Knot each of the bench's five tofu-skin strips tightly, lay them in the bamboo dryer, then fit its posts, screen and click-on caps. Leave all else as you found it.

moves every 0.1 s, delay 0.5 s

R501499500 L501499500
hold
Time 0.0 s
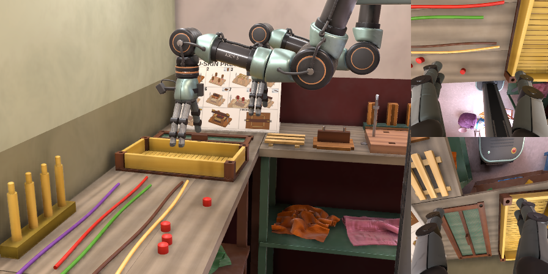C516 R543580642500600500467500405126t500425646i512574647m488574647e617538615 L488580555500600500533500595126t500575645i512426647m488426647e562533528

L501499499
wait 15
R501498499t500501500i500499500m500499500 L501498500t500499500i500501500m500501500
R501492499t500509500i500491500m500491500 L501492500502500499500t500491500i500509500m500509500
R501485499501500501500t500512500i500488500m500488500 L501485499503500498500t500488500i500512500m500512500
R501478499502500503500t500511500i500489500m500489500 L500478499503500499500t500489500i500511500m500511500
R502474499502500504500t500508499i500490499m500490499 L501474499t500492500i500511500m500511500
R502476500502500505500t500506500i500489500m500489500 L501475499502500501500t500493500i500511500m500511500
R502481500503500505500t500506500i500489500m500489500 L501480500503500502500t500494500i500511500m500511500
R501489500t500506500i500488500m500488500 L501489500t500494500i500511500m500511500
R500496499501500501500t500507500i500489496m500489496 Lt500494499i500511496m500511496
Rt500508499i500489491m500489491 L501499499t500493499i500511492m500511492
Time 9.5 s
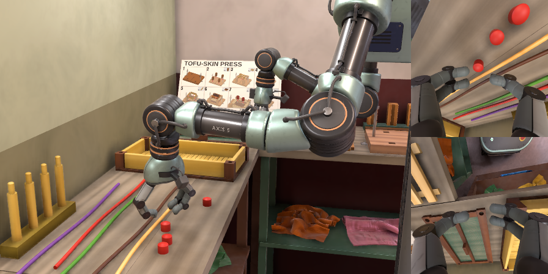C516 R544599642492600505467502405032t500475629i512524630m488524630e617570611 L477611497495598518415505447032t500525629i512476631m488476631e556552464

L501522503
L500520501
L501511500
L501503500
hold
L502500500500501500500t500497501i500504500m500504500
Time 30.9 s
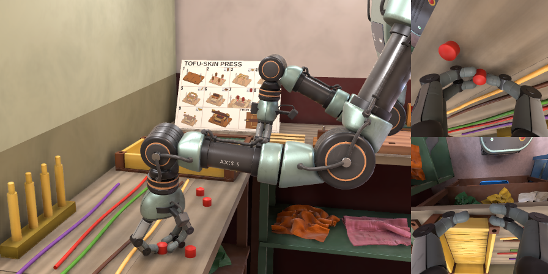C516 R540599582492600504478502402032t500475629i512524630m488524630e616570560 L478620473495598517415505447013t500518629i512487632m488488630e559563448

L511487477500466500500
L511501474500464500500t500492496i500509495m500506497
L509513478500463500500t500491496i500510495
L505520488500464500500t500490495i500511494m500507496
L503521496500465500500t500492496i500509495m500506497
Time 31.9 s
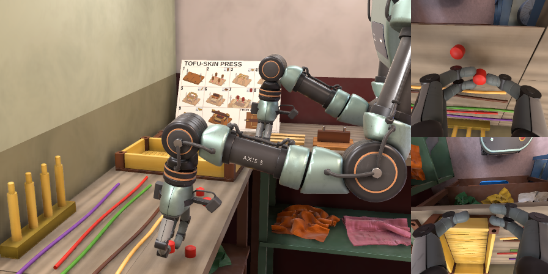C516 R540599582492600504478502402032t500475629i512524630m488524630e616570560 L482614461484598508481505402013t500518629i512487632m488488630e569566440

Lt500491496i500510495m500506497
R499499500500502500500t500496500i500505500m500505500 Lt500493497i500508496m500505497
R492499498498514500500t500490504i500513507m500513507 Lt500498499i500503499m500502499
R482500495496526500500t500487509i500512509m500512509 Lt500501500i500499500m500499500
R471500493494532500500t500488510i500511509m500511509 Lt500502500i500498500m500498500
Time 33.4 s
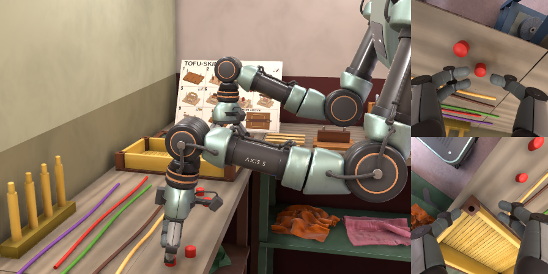C516 R511600575499600491411495455064t500459641i512540641m488540641e589565563 L482614461483598505503505400032t500526629i512476631m488477631e570566442

R477499494504515502500 L490488544495543496500t500513509i500487509m500488509
R489499497502507502500 L491489543496543496500t500511510i500488509m500489509
L490488543496544496500i500493506m500493506
L491489541497542497500
L491489541499541497500
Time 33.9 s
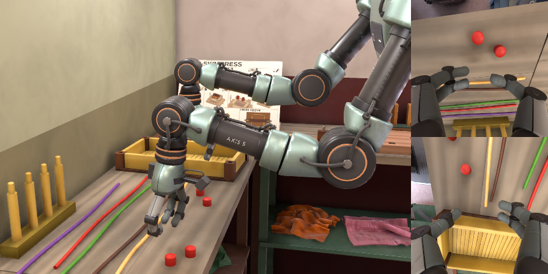C516 R488601568502600498401503512064t500459640i512540641m488540641e567552562 L478608475490599503455498411035t500527629i512475631m488474631e562564454

L492491534499535498500
L494492527500528500500
L498496515500515500500t500502500
hold
hold
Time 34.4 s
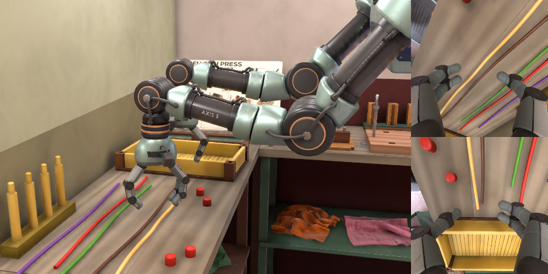C516 R483600567500600500402500522064t500459640i512540641m488540641e563547561 L473603498499600500405499468062t500539640i512460641m488460641e550555474

hold
hold
hold
hold
R502499500
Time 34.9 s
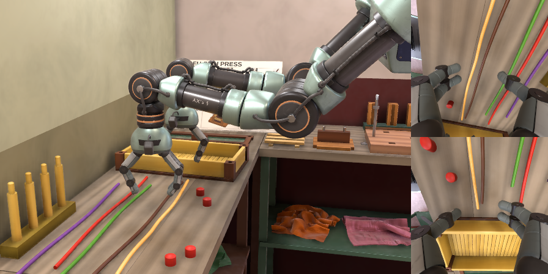C516 R483601567500600500402500521064t500459640i512540641m488540641e563548561 L470600507500600499400500501064t500541640i512460642m488460641e545548481

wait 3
B499500500
B497501500
B496501500
R502498499
hold
hold
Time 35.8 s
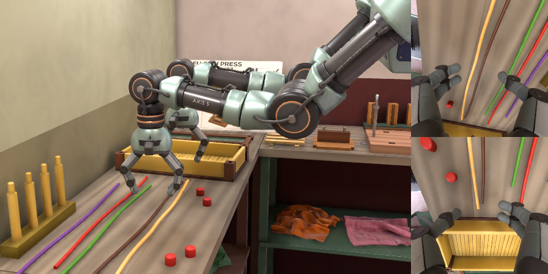C516 R484601567500600500402500521064t500459640i512540641m488540641e563548561 L470600507500600499400500501064t500541640i512460642m488460641e545549481

hold
hold
hold
hold
hold
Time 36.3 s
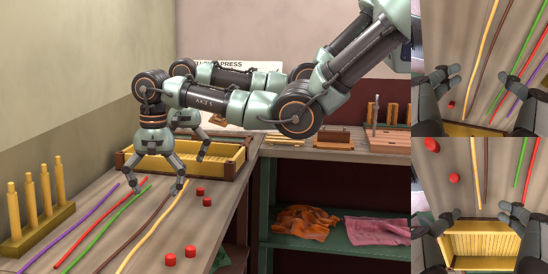C516 R485600567500600500402500521064t500459640i512540641m488540641e564548560 L471600506500600500400500501064t500541640i512460642m488460641e546549481

hold
R501505500 L501505500
R501510500 L501510500
R501513501 L501513500
R500512501 L501512500
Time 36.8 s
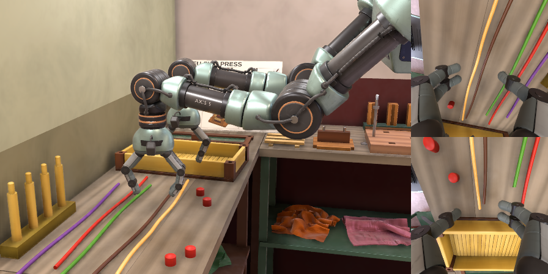C516 R485600567500600500402500521064t500459640i512540641m488540641e564548560 L471600507500600499400500501064t500541640i512460642m488460641e546549481

R501507500 L501507500
hold
hold
R501499500
hold
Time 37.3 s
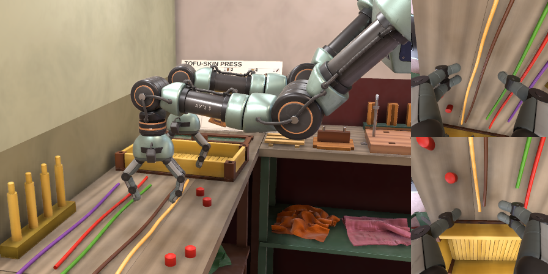C516 R485605567500600500402500521064t500459640i512540641m488540641e564548561 L471605507500600499400500501064t500541640i512460642m488460641e546549480

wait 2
B495505500
B488511500
B485513500
B490508500
hold
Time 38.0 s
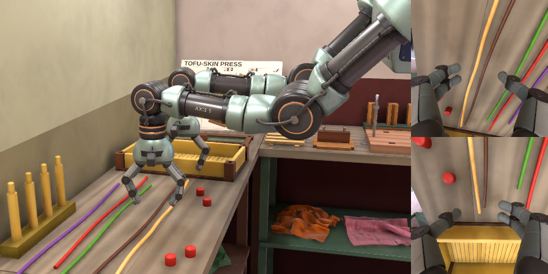C516 R485606567500600500402500521064t500459640i512540641m488540641e564548561 L471606507500600499400500501064t500541640i512460642m488460641e546549480

L498501503500500500500
hold
hold
hold
hold
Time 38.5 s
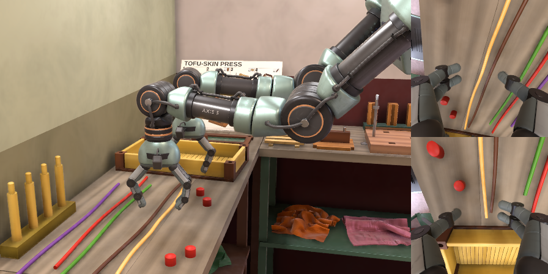C516 R489606561500600500402500521064t500459640i512540641m488540641e568548556 L475606501500600500400500501064t500541640i512460642m488460641e550549475

hold
hold
hold
hold
R506504504500498500500 L507504504500505500500
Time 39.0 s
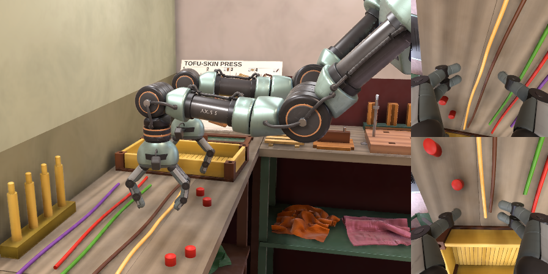C516 R488607563500600500402500522064t500459640i512540641m488540641e568548556 L474607502500600500400500501064t500541640i512460642m488460641e550549475

R512510508500496500500 L513511507501510499500
R516519512500496500500 L515519510501511498500
R514522513500497501500 L514522511501510497500
R509522508500498500500 L509521507501506498500
R505518503500499500500 L505518502
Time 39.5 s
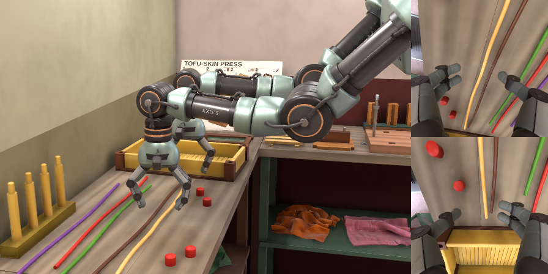C516 R488607562500600500402500521064t500459640i512540641m488540641e568548556 L474607502500600500400500501064t500541640i512460642m488460641e550549475

R506509498 L506509497501500499500
R512504497 L511503496501500497500
R516503496 L514503495501500496500t500499500
R515502497499500498500t500502498i500495495m500495495 L514503495501500495500t500496498i500504495m500504495
R509503498499500499500t500508493i500487490m500487490 L509503497t500489492i500512489m500512489
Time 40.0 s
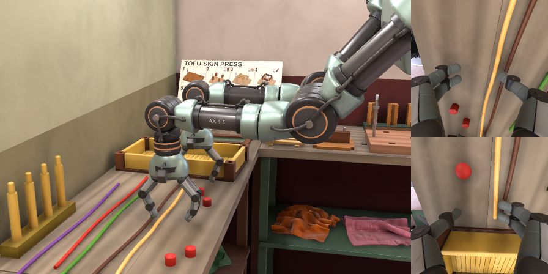C516 R494616568500600500401500516064t500459640i512540641m488540641e573553559 L480616507504600501401503517064t500541640i512460642m488460641e552550477

R502503500500500500500t500511490i500487491m500487491 L503504499499499498500t500486490i500511490m500512490
R497501500501500501500i500489494m500489494 L498503500499499500500t500489492i500510494m500510494
R496499500501500502500t500505495i500492498m500491498 L496500500499500501500i500508498m500508498
R496499500t500503498i500494499m500494499 L496499500499500501500t500497499
R497499501500500502500t500503500i500495500m500495500 L497499501499500502500t500497500i500506500m500505500
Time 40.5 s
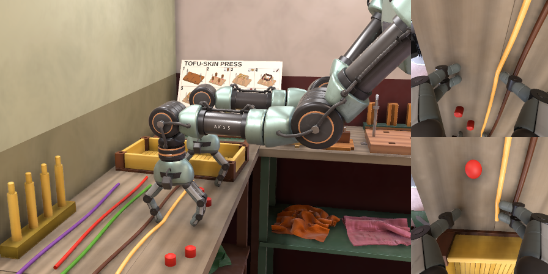C516 R498618567499600500401499515064t500459640i512540640m488540640e578556557 L484618506506600504402505517065t500544639i512461641m488461640e555552476

R496500501501500502500t500506501 L497500502499500502500t500494501
R496500501501500502500t500504500i500500499m500500499 L497500501499500502500t500496500i500500499m500500499
R496500500500500502500t500505499i500498499m500498499 L496500501t500495499i500501499m500502499
R496500500500500502500t500499500i500499500m500499500 L496500501499500501500t500499500m500501500
R496500500t500502499i500497500m500497500 L496499501499500501500t500499499i500503500m500503500
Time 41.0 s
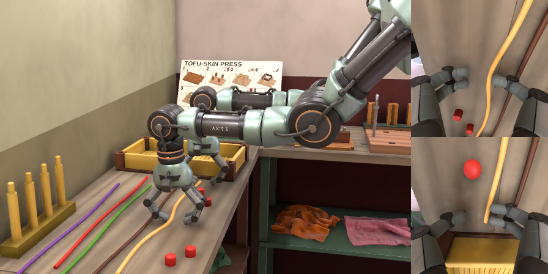C516 R497619567498600500401498515035t500471629i512523631m488523631e578556557 L483619506506600502402506517035t500529629i512476631m488477631e554551476

R496500501500500502500t500502501i500500501m500500501 L497500501t500499500i500501500m500500501
R497500501500500502500t500503499i500498499m500498499 L496500501500500501500t500497499i500502500m500502500
R498501500501500502500t500501500i500501500m500501500 L496500500t500499500i500499500m500499500
R498504500 L499504500
R500507500 L501507500t500500501
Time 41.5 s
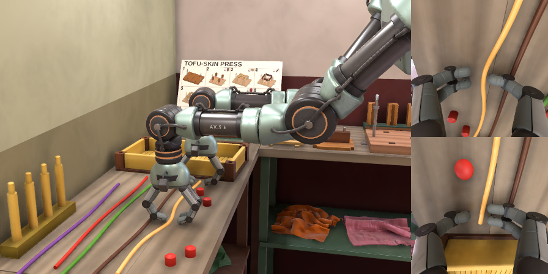C516 R494620567494600501401494515026t500477629i512520630m488520630e577556558 L481620506504600500401504517026t500523629i512479630m488480630e552550477

R501505500 L501506499
R501505500t500500502
Rt500503502i500495500m500496500 L502505499t500495501i500505501m500505501
Lm500505500
Rm500496500 Li500505500m500505500
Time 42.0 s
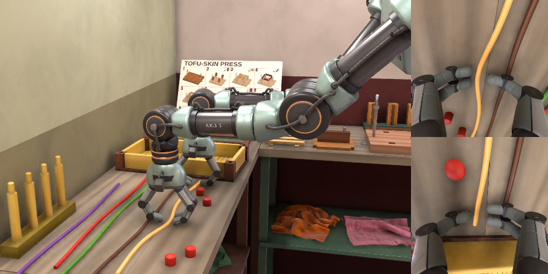C516 R492621568491600502402491515023t500479629i512519630m488519630e576555558 L478621507503600500401503517023t500521629i512481630m488480630e549548477

Rt500502502i500495500m500496500 Lt500496500i500505500m500505500
Ri500495500m500496500 Lt500496500i500505500m500505500
Rm500495500 Lt500496500i500505500m500505500
Rt500502502i500495500m500495500 Lt500495500i500505500m500505500
Rt500502502i500495500m500495500 Lt500496500i500505500m500505500
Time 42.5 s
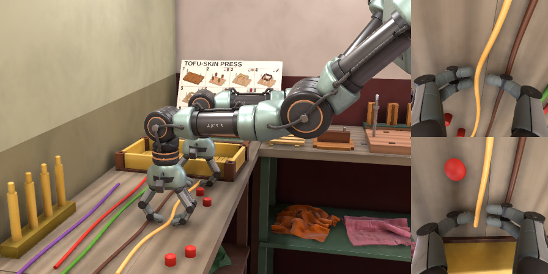C516 R492621567492600502402491515018t500482627i512517630m488517630e576555558 L478621507501600500401501517019t500519630i512483631m488483631e549547477

Rt500503502m500495500 Lt500497500i500505500m500505500
Rt500503502i500495500m500495500 Lt500497500i500505500m500505500
Rt500503502i500495500m500495500 Lt500496500i500505500m500505500
Rt500503502i500495500m500495500 Lt500501500m500505500
Rt500501501i500494499m500494499 Lt500501500i500505500m500505500
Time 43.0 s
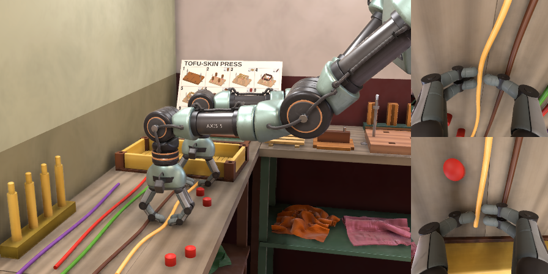C516 R492621568491600502402491515010t500485627i512511630m488513631e576555558 L478621507501600500401501517007t500514629i512490630m488490630e549547477

Rt500499500i500499499m500494499 Li500506500m500506500
Rt500499500m500493499 Lt500499500i500503500m500503500
Rt500503499i500496498m500497498 Lt500495498i500502498m500502498
Rt500506498i500494497m500495497 Lt500492497i500504497m500505497
Rt500509496i500492495m500493495 Lt500490496i500506496m500506496
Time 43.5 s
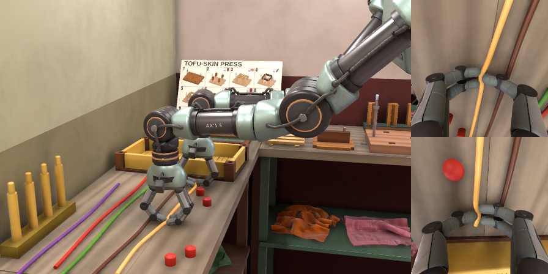C516 R492621568491600502402490515002t500488629i512507632m488508631e576555558 L478621507502600500401502517002t500513629i512494631m488494631e549547477

Ri500492496
Rm500493496
hold
hold
hold
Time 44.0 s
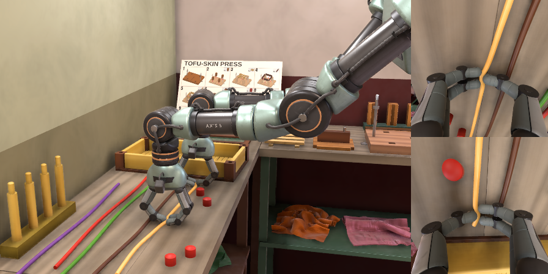C516 R492621568491600502402490515001t500488629i512506631m488506631e576555558 L478621507502600500401502517001t500514629i512495630m488495630e549547477

hold
R501495491495502500500 L502498497500493501500
R500486481491503500500 L502491495500486502500
R497482472486505501500 L502481493500480501500
R496485465482506502500 L503473492500474500500i500507496m500507496
R496492461479507503500 L504470491500470500500
R496497458477507502500 L503468491500467500500
R496500460477507501500 L503467492501461499500
R496500464478506502500 L504467492502456498500
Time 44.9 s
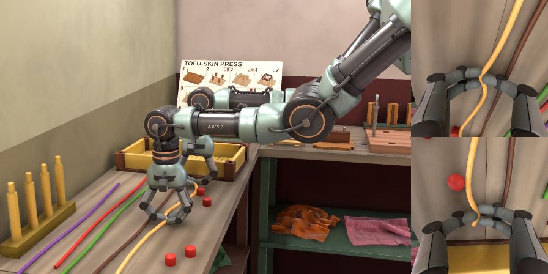C516 R491618562490599493402492519000t500489629i512506631m488506631e576555557 L478619506501600500400501503000t500512629i512495631m488495631e551549477

R498500470480505501500 L505468493504454499500
R500499475483504501500 L506470495505453499500
R501498480487503501500 L508473497507453499500
R502499483490502501500 L508474497509453499500
R502498486492501501500 L508476498510453499500
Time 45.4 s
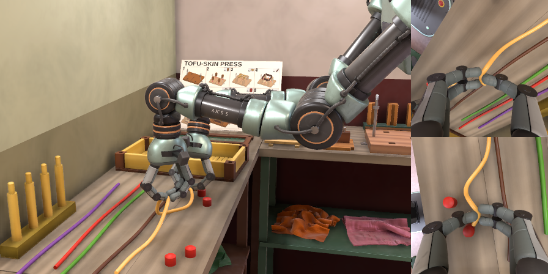C516 R488615541485589458406500533000t500489629i512506631m488506631e576555557 L479603502501600502417502445000t500512629i512495631m488495631e555552476

R503498488492501502500 L508478498511453497500
R504498491493501501500 L508478498512454496500
R504499493495500501500 L508478499513453495500
R503499493496500501500 L508480500513455493500
R504499493495500501500 L508482499514455491500
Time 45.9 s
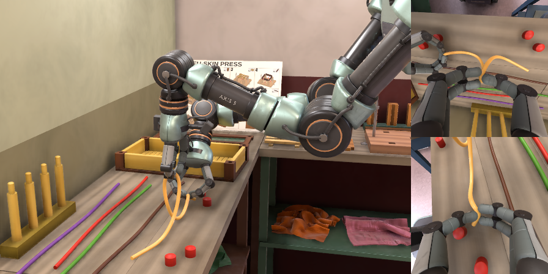C516 R488615528481576437408508538000t500489629i512506631m488506631e578556557 L483588500496599514488513402000t500512629i512495631m488495631e558555473

R504499494495500501500 L508485498514456490500
R503499494495500500500 L508488498514456488500
R503499494495500500500 L508491498513456486500
R503499494495501501500m500493496 L508496497511457485500
R503500494495501501500 L507503496508456484500
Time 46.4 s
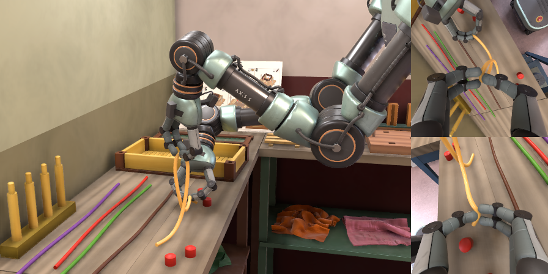C516 R489614524479568430408511538000t500489629i512506631m488506631e579557557 L486577500486595529566531431000t500512629i512495631m488495631e563559469

R503499494495500501500 L507510495505456482500
R501499494496500501500t500508496 L505521493502459481500
R500499495497500502500 L504533491499461480500
R500500495498500502500 L502540491493468481500
R500500496i500492495 L500543491488474482500
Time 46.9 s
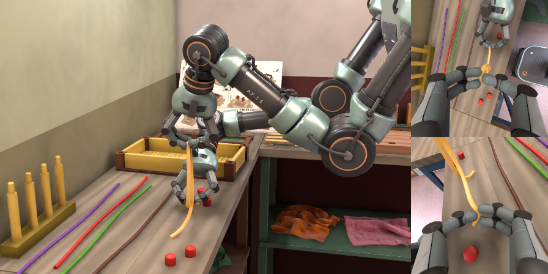C516 R491614520478561424408513537000t500489629i512506631m488506631e580558558 L490573498481591536598518506000t500512629i512495631m488495631e566562465

R500499497499500501500 L497544491486476485500
R499499498498500501500 L495544489486477489500
L491541488488478495500
R500499498499501500500 L485537486490479499500
L478531484494481501500
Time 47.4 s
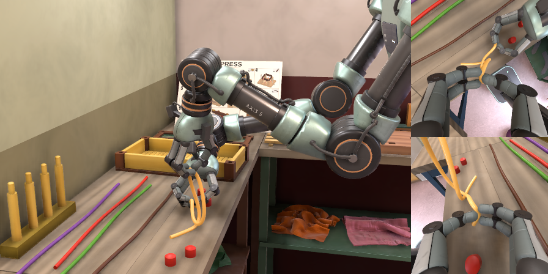C516 R491614517477556421408513536000t500489629i512506632m488506631e580558558 L492588494492597523573490568000t500512629i512495631m488495631e568563465

R502499499 L473524483497485502500
L476520487499490502500
L486517492500494501500
L494510496t500496497i500501498m500502498
R502499500499500500500 L499502499t500503499i500492499m500492499
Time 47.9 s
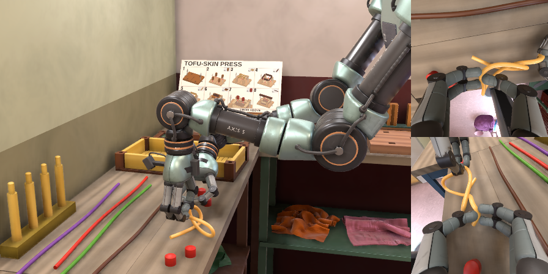C516 R490614516476554419408514537000t500489629i512506632m488506631e580557558 L486611487502600501538498592000t500512629i512495631m488495631e563560467

Lt500508500i500486500m500486500
Lt500509501i500486500m500486500
Li500490501
Li500496500
Lm500499500
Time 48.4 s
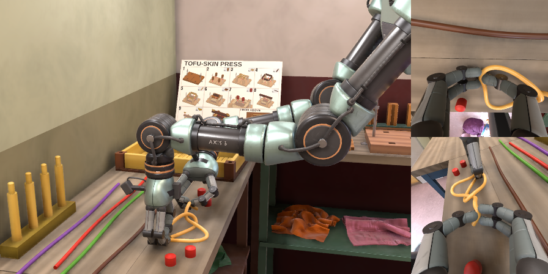C516 R490614516476554419408514537000t500489629i512506632m488506631e580558557 L477620482501600500525500597001t500512629i512495630m488494631e554556462

R501498500
hold
hold
hold
hold
hold
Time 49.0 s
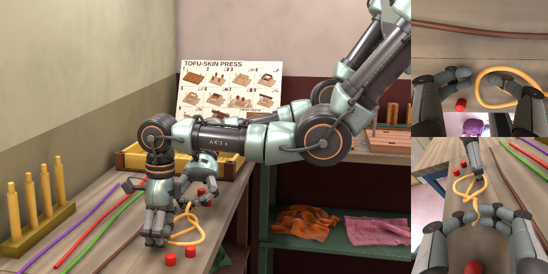C516 R490614516476553419408514537000t500489629i512506632m488506631e580558558 L477620482500600500525500597024t500521630i512480630m488480630e554556462

L501497500
L501487500
L502477501500504500500
L505475505500518500500
L509478510500534500500
L511484512500542500500
L511490512500544500500
L511494511500545500500
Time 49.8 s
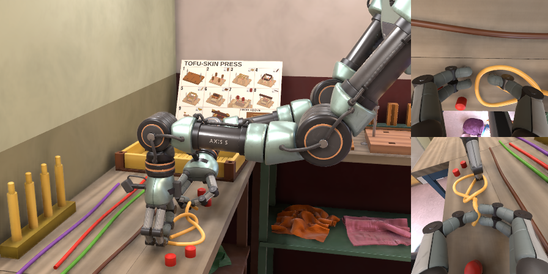C516 R490614516476553419408514537000t500489629i512506632m488506631e580557558 L477618482500600500525500597024t500522630i512480630m488480630e554556462

L510494511500545500500
L509495509500545499500
L507496508500546500500
L505498506500545500500
L504498503500544500500
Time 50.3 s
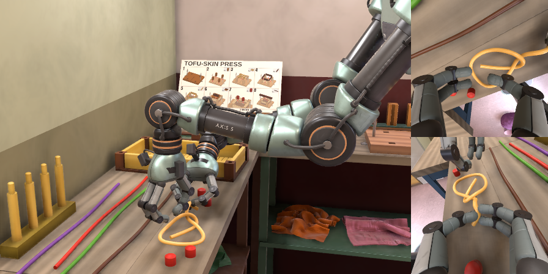C516 R490614516476553419408514537000t500489629i512506632m488506631e580557558 L481608487500600500574500567024t500522630i512480630m488480630e558558466

L502498502500545499500
L501499501501542499500
L501499501501528500500
hold
hold
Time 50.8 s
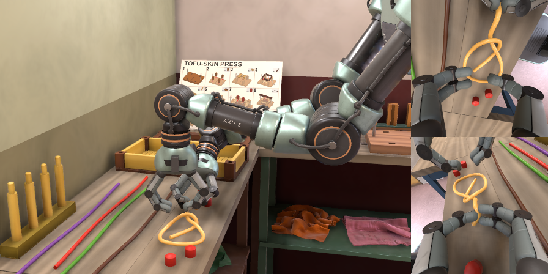C516 R490614516476553419408514537000t500489629i512506632m488506631e580557558 L485606492500600500600500492024t500522630i512480630m488480630e561558470

hold
L501507498501507501500
L500517497502514502500
L500526496502516503500
L500531497502514503500
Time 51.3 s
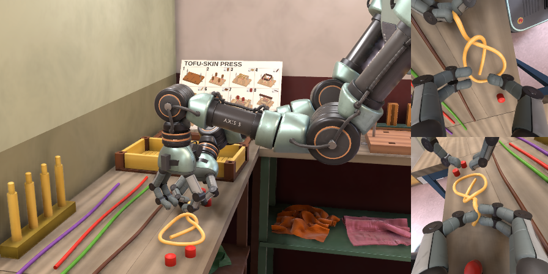C516 R490614516476553419408514537000t500489629i512506632m488506631e580557558 L485606492501600500579500439024t500522630i512480630m488480630e561558470

L501529498501509502500
L501521499501503501500
L501511500
Lt500495501i500504501m500504501
L502506499i500505500
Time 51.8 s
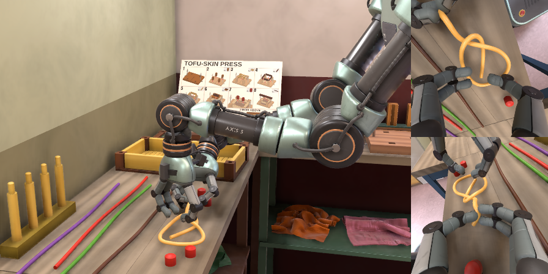C516 R490614516476553419408514537000t500489629i512506632m488506631e580557558 L485613491498600502569503427024t500522630i512480630m488480630e562559468

Lt500496501i500505500
Lt500498501i500505500m500505500
Lt500498501i500505500
Li500505500m500500501
Lt500498501i500506500
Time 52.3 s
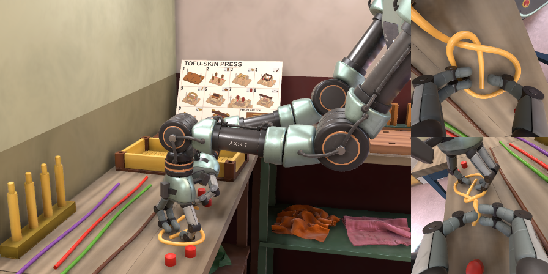C516 R491614516476553419408514537000t500489629i512506632m488506631e580557558 L485621491496600504562506422023t500520628i512481630m488480630e563560467

Lt500497500i500506499m500499500
Li500506499
Lt500497500i500503499
Lt500497501i500501500
hold
Lt500497501m500499501
Lt500497501
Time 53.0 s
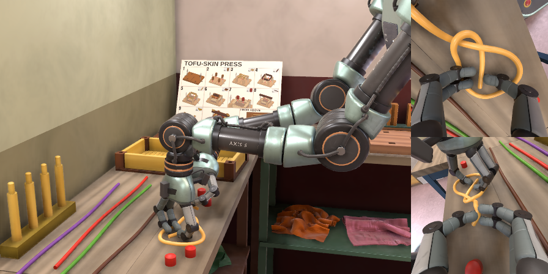C516 R490614516476553419408514537000t500489629i512506632m488506631e580557558 L484621492495600505562507422011t500513629i512488631m488483630e563560467

Lm500499501
Lt500497501i500501500
hold
Lt500498500
Lt500497500
Lm500499501
Li500501500
Lt500501500i500502499m500500501
Lt500499498i500505498m500503500
Lt500496497i500507497m500505499
Lt500494496i500507497m500506498
hold
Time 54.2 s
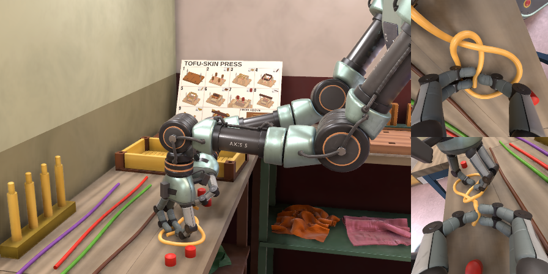C516 R490614516476553419408514537000t500489629i512506632m488506631e580557558 L484621491496600505562507422004t500505629i512486631m488481630e563560466

hold
Lt500496497
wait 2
R500500500500500499500 L503501498498496498500i500507497
R501499501 L503496498498492499500
R503494507504499497500 L503492498498490499500t500495497
